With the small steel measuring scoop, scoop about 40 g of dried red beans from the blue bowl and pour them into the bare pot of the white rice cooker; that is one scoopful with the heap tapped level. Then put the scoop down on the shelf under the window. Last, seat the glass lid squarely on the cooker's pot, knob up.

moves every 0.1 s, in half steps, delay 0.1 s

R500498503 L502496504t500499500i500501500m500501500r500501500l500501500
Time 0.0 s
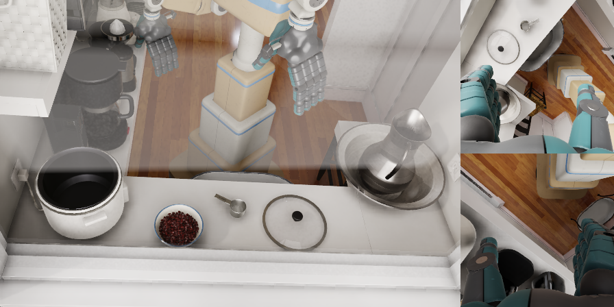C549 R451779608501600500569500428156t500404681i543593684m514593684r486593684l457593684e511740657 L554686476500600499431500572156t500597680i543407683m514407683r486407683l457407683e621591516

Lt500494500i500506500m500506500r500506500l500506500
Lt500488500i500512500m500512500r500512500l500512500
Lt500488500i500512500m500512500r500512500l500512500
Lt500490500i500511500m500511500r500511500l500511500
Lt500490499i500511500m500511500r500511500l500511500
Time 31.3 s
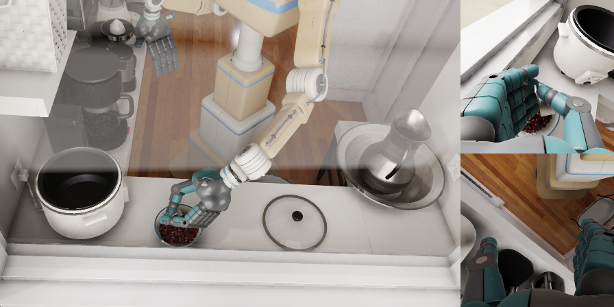C549 R451779608501600501569500428156t500404681i543593684m514593684r486593684l457593684e512740657 L489757407427562473452481586000t500513677i543492682m514492682r486492682l457492682e578705498

L505526496495502497500
L503522495490500490500
L501516496485500487500
L497508500482500487500t500482492i500508497m500508497r500508497l500508497
L498506503479498485500
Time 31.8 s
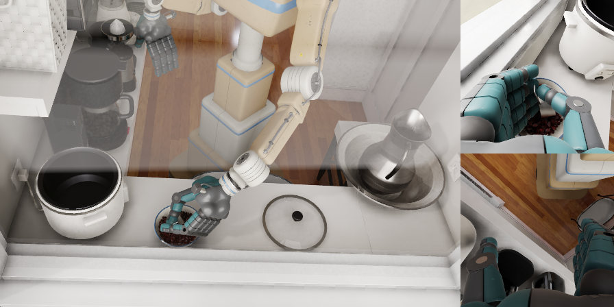C549 R451780608501600501569500428156t500404681i543593684m514593684r486593684l457593684e511740657 L489762404430564469453490588000t500513677i543492682m514492682r486492682l457492682e574704498

L499506504475498483500
L501504508474500482500
L504500508477500484500
L504500508480498486500
L504502508479498485500
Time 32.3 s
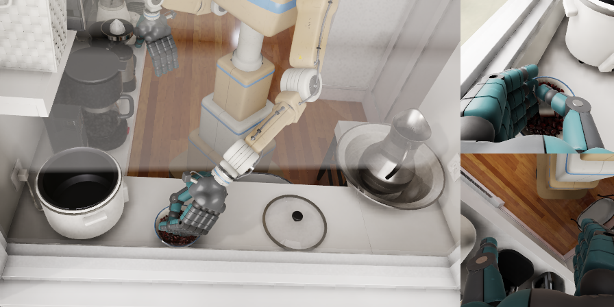C549 R451780608501600501569500428156t500404681i543593684m514593684r486593684l457593684e511740657 L489762405440566456452514587000t500512677i543492683m514492683r486492683l457492683e576710503

L506502509480500486500
L504500508484500488500
L505500506489500492500
hold
hold
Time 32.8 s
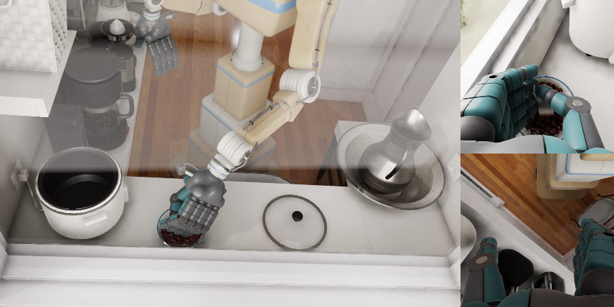C549 R451779608501600501569500428156t500404681i543593684m514593684r486593684l457593684e512740657 L489763406446565447455530584000t500512677i543492683m514491683r486491683l457492683e576715507

hold
hold
hold
hold
hold
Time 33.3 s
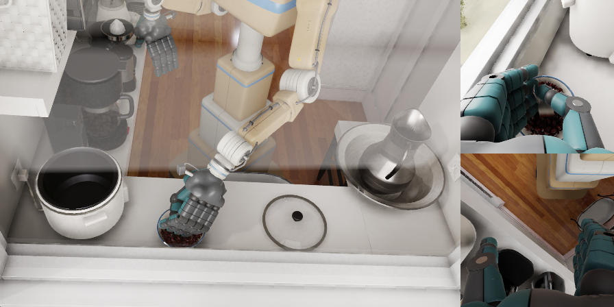C549 R451779608501600501569500428156t500404681i543593684m514593684r486593684l457593684e512740657 L489763406446565447455530584000t500512677i543492683m514491683r486491683l457492683e576715507

hold
L502498504495500497500
L504498505490500493500
L504498505485498490500
L504496505482498487500
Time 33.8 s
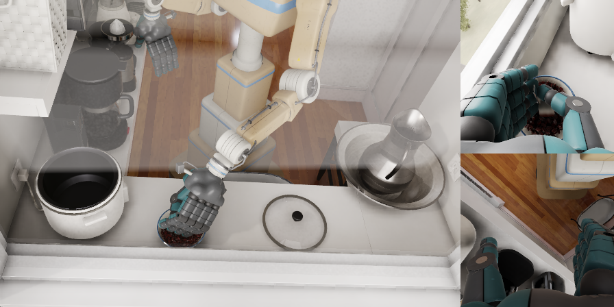C549 R451780608501600501569500428156t500404681i543593684m514593684r486593684l457593684e512740657 L489763406448565444456535582000t500512677i543492683m514491683r486491683l457492683e576716508

L504496505480500486500
L502494504479500485500
L501492506479500485500
L500492507478500487500
L497492508479500488500
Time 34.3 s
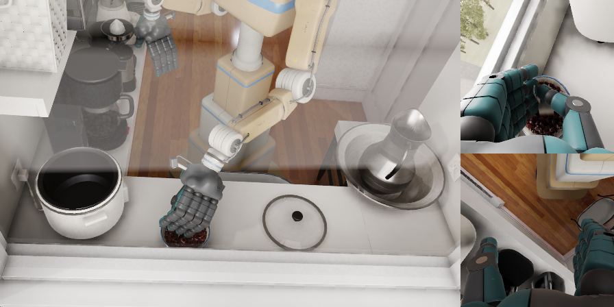C549 R451779608501600501569500428156t500404681i543593684m514593684r486593684l457593684e512740657 L490762406456560433462555574000t500512677i543492683m514491683r486491683l457492683e575720513

L497490508480500486500
L496488509480498486500
L496488509480498486500
L496486509480500486500
L496486509482500487500
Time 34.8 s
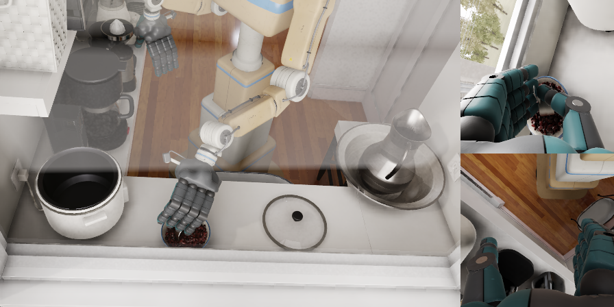C549 R451779608501600501569500428156t500404681i543593684m514593684r486593684l457593684e512740657 L489761408465551422471573561000t500512677i543492683m514492683r486491683l457492683e571724520

L496486509480500486500
L495486511479500485500
L494486513479500485500
L494486513479500485500
L492486514479498485500
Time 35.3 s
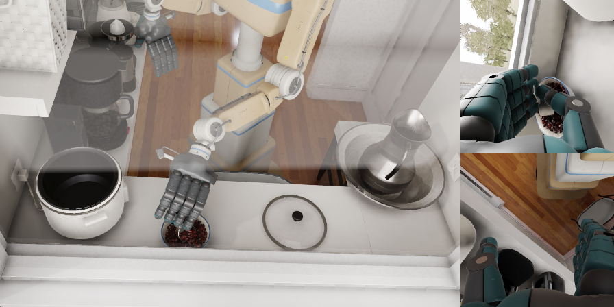C549 R451779608501600501569500428156t500404681i543593684m514593684r486593684l457593684e512740657 L487758410471540413482587546000t500511677i543492683m514491683r486491683l457492683e567727525

L491486516477498484500
L489480519474500482500
L485478524474500482500
L483474527475500483500
L483470527477500484500
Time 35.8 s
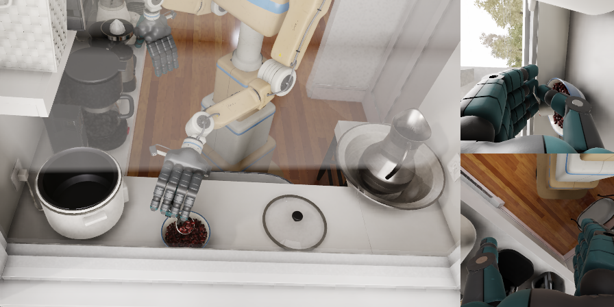C549 R451779608501600501569500428156t500404681i543593684m514593684r486593684l457593684e512740657 L484754414477524406497597525000t500511677i543492683m514491683r486491683l457492683e562729533

L487474522482500487500
L491480516487500491500
L497488508
hold
hold
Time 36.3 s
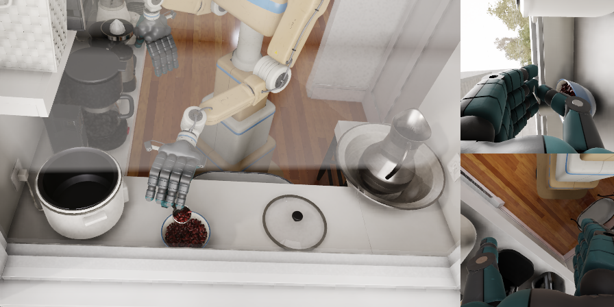C549 R451780608501600501569500428156t500404681i543593684m514593684r486593684l457593684e512740657 L482750418478516404504599516000t500511677i543492683m514492683r486491683l457492683e559730536

hold
hold
L503494502
hold
L503496502
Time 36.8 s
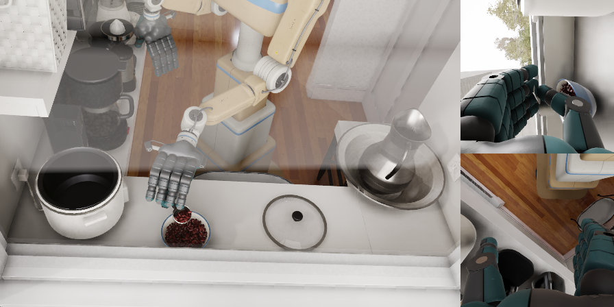C549 R451780608501600501569500428156t500404681i543593684m514593684r486593684l457593684e512740657 L482750417478516404504599516000t500511677i543492683m514492683r486491683l457492683e560730536

hold
hold
L502494501496500499500
L504494501490500498500
L506496499482500497500
L507498497478500497500
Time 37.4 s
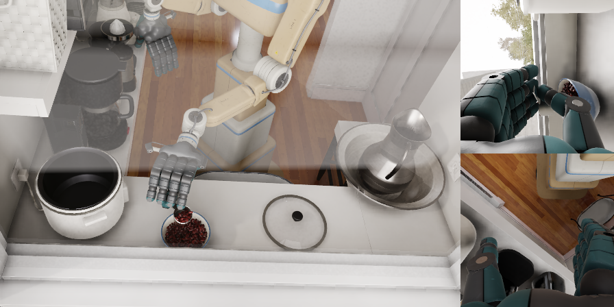C549 R451780608501600501569500428156t500404681i543593684m514593684r486593684l457593684e512740657 L483750417478509403505600509000t500511677i543492683m514491683r486491683l457492683e559730536

L508498496475500497500
L508496496475500497500
L506496499482500497500
L505494503490500498500
L501492516494500498500
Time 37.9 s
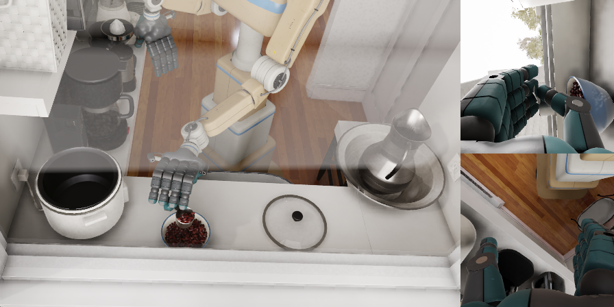C549 R451780608501600501569500428156t500404681i543593684m514593684r486593684l457593684e512740657 L484750415478493403507599491000t500511677i543492683m514491683r486491683l457492683e557728534

L499494522
L502494494
L506496467
L503494492
L499496533
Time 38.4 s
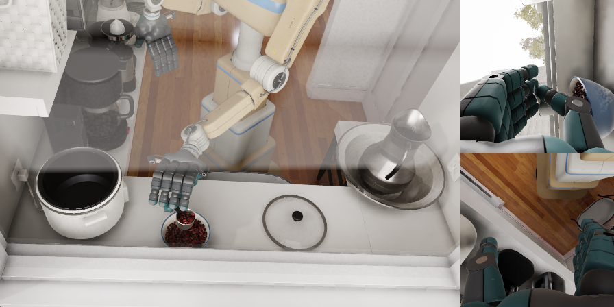C549 R451780608501600500569500428156t500404681i543593684m514593684r486593684l457593684e512740657 L484749413479491403508599489000t500511677i543492683m514492683r486491683l457492683e556727532

L499496529
L502492497
L503494485
hold
hold
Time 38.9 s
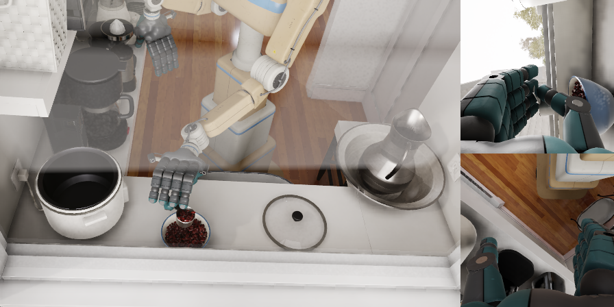C549 R451780608501600500569500428156t500404681i543593684m514593684r486593684l457593684e512740657 L484750415479492403508599490000t500511677i543492683m514492683r486491683l457492683e557728533

hold
hold
hold
L499494504
L499494504
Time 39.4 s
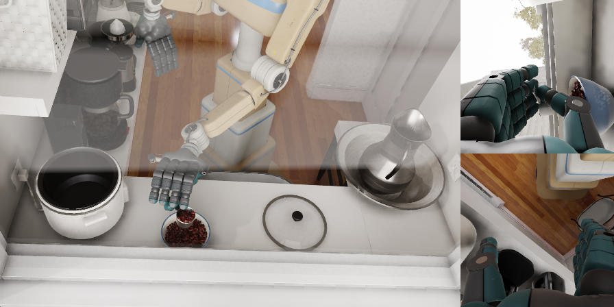C549 R451780608501600501569500428156t500404681i543593684m514593684r486593684l457593684e512740657 L484750415479492403508599490000t500511677i543492683m514492683r486491683l457492683e557728533

hold
hold
L490486507500504500500
L476472513501508498500
L458454517505514496500
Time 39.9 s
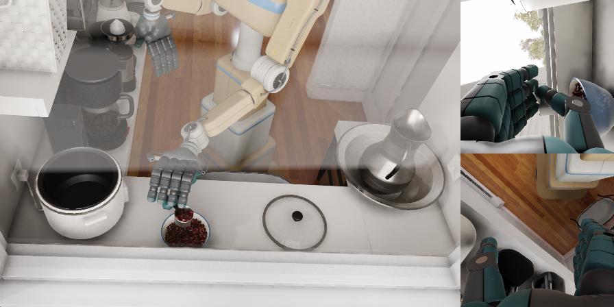C549 R451780608501600501569500428156t500404681i543593684m514593684r486593684l457593684e512740657 L481747416476492403508599490000t500511677i543492683m514492683r486491683l457492683e557729534

L443440521508518496500
L434430524506522495500
L431428525506522495500
L429426524506524495500
L427426524506524495500
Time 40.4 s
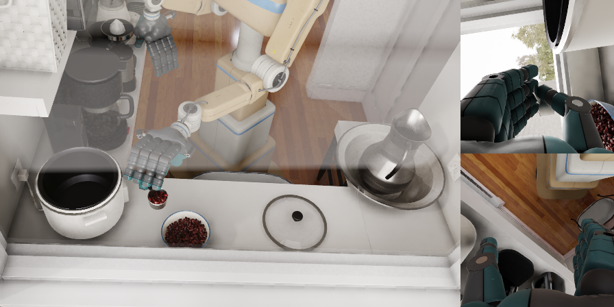C549 R451780608501600501569500428156t500404681i543593684m514593684r486593684l457593684e512740657 L465733421459500409511599495000t500511677i543492683m514492683r486492683l457492683e557729536

L426430526508526496500
L422436528509526494500
L419448528507528493500
L413464529509530494500
L416490526510528493500
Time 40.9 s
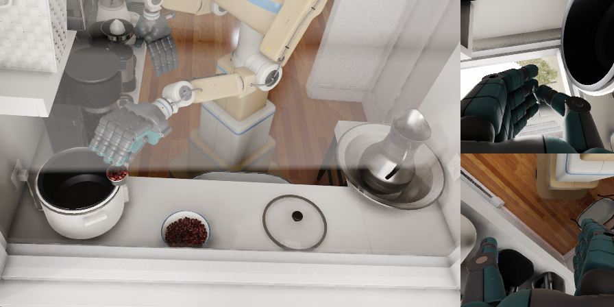C549 R451780608501600501569500428156t500404681i543593684m514593684r486593684l457593684e512740657 L440717429437510423516599500000t500511677i543492683m514492683r486492683l457492683e548723530

L424506525509526494500
L445516520506520495500
L468516514507512500500
L487510508523502516500
L500504503542494534500
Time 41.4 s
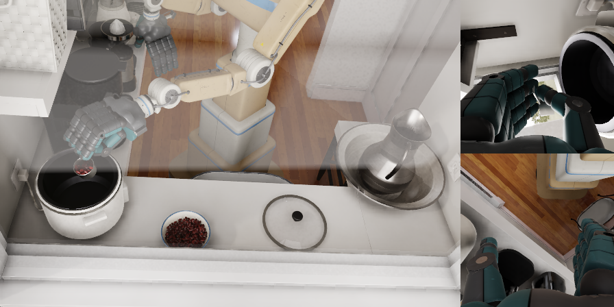C549 R451780608501600501569500428156t500404681i543593684m514593684r486593684l457593684e512740657 L426720433427516434517598506000t500511677i543492683m514492683r486492683l457492683e542718527

L504498501557488550500
L503498502568484560500
L502498501573484564500
L500496503573484564500
L503496502571482562500
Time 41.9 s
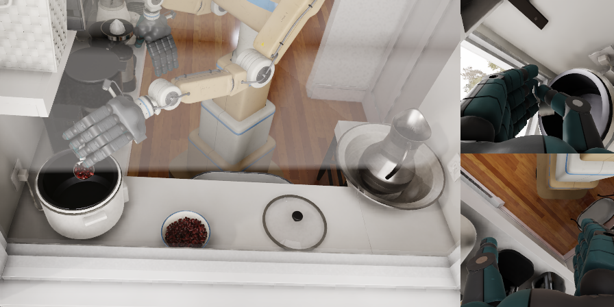C549 R451780608501600500569500428156t500404681i543593684m514593684r486593684l457593684e512740657 L426720433426517435460567563000t500511677i543492683m514492683r486492683l457492683e542717526

L502496504568482560500
L503496502565484558500
L503494502561486555500
L503496502556486552500
L503496502553486547500
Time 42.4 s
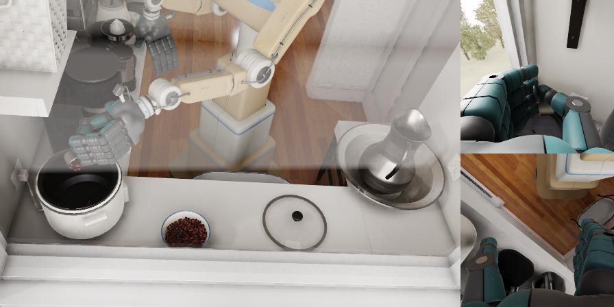C549 R451780608501600500569500428156t500404681i543593684m514593684r486593684l457593684e512740657 L426720433426517435433492574000t500511677i543492683m514492683r486491683l457492683e542717526

L502496504548488543500
L500494503542490537500
L502496501532492527500
L503494502521494519500
L503496502505498506500
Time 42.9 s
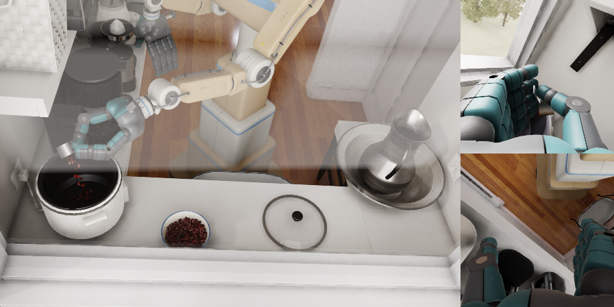C549 R451780608501600500569500428156t500404681i543593684m514593684r486593684l457593684e512740657 L426720433427517434437448557000t500511677i543492683m514491683r486491683l457492683e542717526

L503496502490504490500
L503496502465508470500
L503496502446512452500
L502498504439516445500
L500494503436516445500
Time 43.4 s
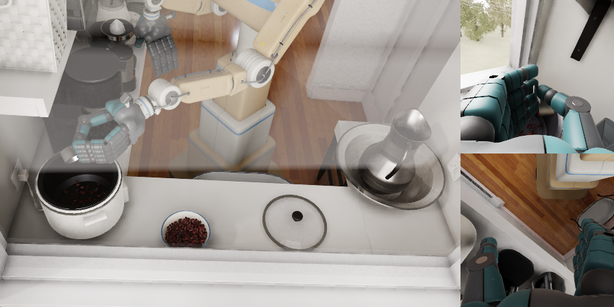C549 R451780608501600500569500428156t500404681i543593684m514593684r486593684l457593684e512740657 L426720433427517434432484572000t500511677i543492683m514491683r486491683l457492683e542717526

L502496501436516445500
L503496502437516443500
L503494502437516443500
L503494502441514448500
L503496502461508468500
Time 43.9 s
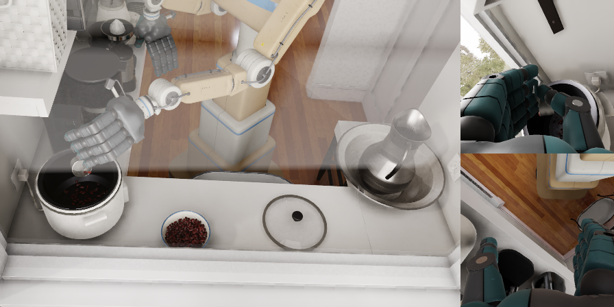C549 R451780608501600500569500428156t500404681i543593684m514593684r486593684l457593684e512740657 L426720433426517435459565563000t500511677i543492683m514491683r486491683l457492683e542717526

hold
hold
hold
L502496501500500500500
hold
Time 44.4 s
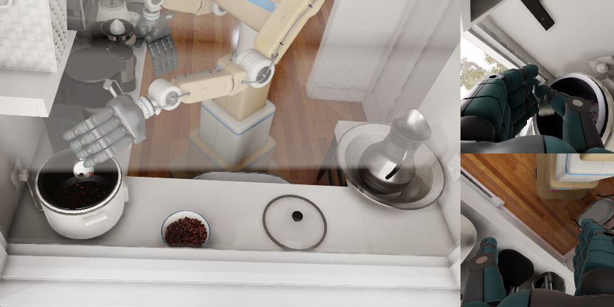C549 R451780608501600500569500428156t500404681i543593684m514593684r486593684l457593684e512740657 L426720433426517434463571560000t500511677i543492683m514491683r486491683l457492683e542717526

hold
L514490500503500500500
L530486496504500498500
L550484489510500497500
L567482481513498495500
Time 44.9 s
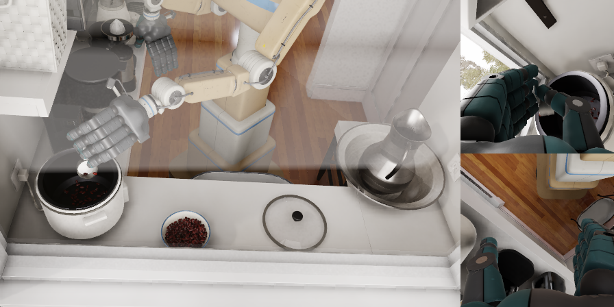C549 R451780608501600500569500428156t500404681i543593684m514593684r486593684l457593684e512740657 L430719432427519435464570562000t500511677i543492683m514492683r486491683l457492683e544718526

L578480477515498496500
L586482475518498495500
L589486475519498494500
L588490476517498493500
L581496476516498494500
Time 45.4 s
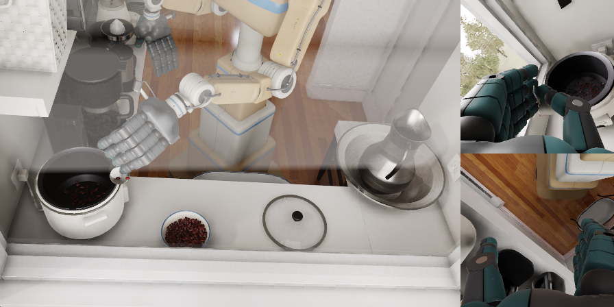C549 R451780608501600500569500428156t500404681i543593684m514593684r486593684l457593684e512740657 L452716426429533438466561572000t500511677i543492683m514492683r486491683l457492683e560720518

L571498479515500496500
L552498485510500497500
L535498493507498497500
L516496499
hold
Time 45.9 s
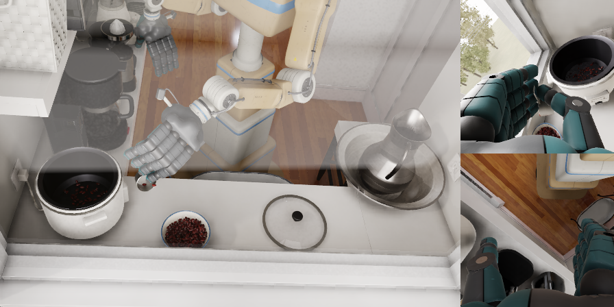C549 R451779608501600501569500428156t500404681i543593684m514593684r486593684l457593684e512740657 L467716421431542441467554577000t500511677i543492683m514492683r486491683l457492683e574717510

L499496504
hold
hold
hold
hold
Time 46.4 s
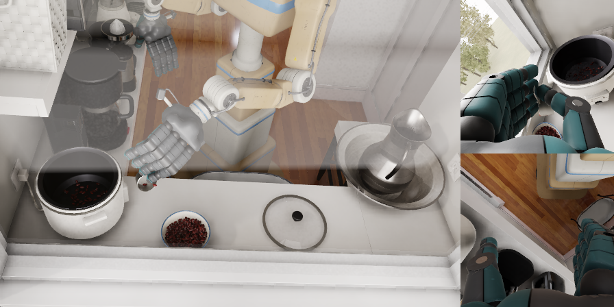C549 R451779608501600501569500428156t500404681i543593684m514593684r486593684l457593684e512740657 L467716421431542441467554577000t500511677i543492683m514492683r486491683l457492683e574717510

L500496503
hold
hold
hold
hold
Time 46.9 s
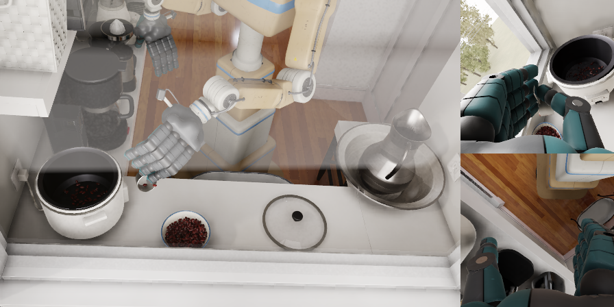C549 R451780608501600501569500428156t500404681i543593684m514593684r486593684l457593684e512740657 L467716421431542441467554577000t500511677i543492683m514492683r486491683l457492683e574717510

hold
hold
hold
hold
hold
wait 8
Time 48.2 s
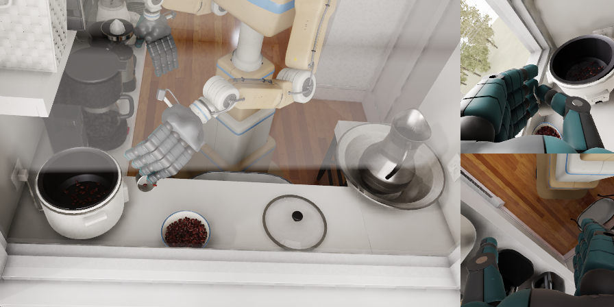C549 R451779608501600501569500428156t500404681i543593684m514593684r486593684l457593684e512740657 L467716421431542441467554577000t500511677i543492683m514492683r486491683l457492683e574717510

hold
hold
hold
hold
hold
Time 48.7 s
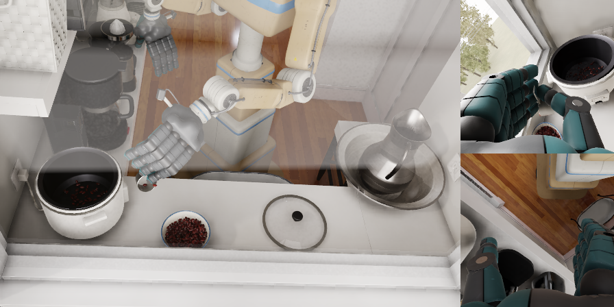C549 R451779608501600501569500428156t500404681i543593684m514593684r486593684l457593684e512740657 L467716421431542441467554577000t500511677i543492683m514492683r486491683l457492683e574717510

hold
hold
hold
hold
hold
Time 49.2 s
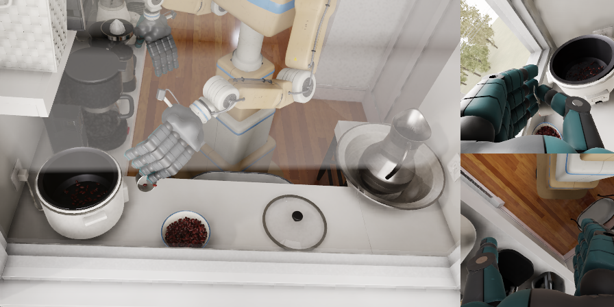C549 R451779608501600501569500428156t500404681i543593684m514593684r486593684l457593684e512740657 L467716421431542441467554577000t500511677i543492683m514492683r486491683l457492683e574717510

hold
hold
hold
hold
hold
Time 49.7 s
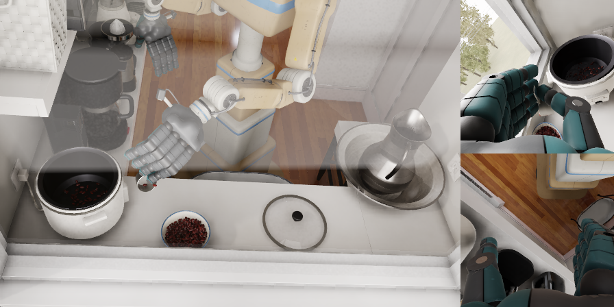C549 R451779608501600501569500428156t500404681i543593684m514593684r486593684l457593684e512740657 L467716421431542441467554577000t500511677i543492683m514492683r486491683l457492683e574717510

hold
hold
hold
hold
hold
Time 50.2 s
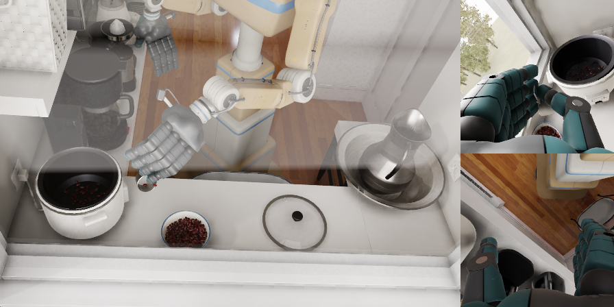C549 R451779608501600501569500428156t500404681i543593684m514593684r486593684l457593684e512740657 L467716421431542441467554577000t500511677i543492683m514492683r486491683l457492683e574717510

hold
hold
hold
hold
Li500509496m500510496r500510496l500509496
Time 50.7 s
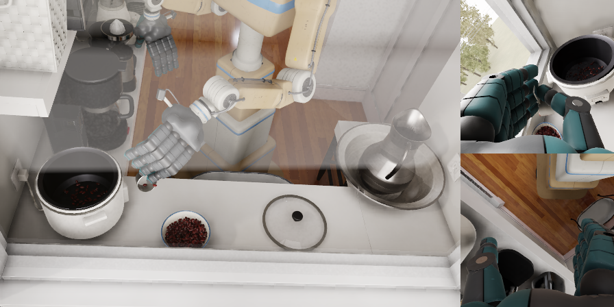C549 R451779608501600501569500428156t500404681i543593684m514593684r486593684l457593684e512740657 L467716421431542441467554577000t500511677i543492683m514492683r486491683l457492683e574717510

hold
hold
hold
hold
hold
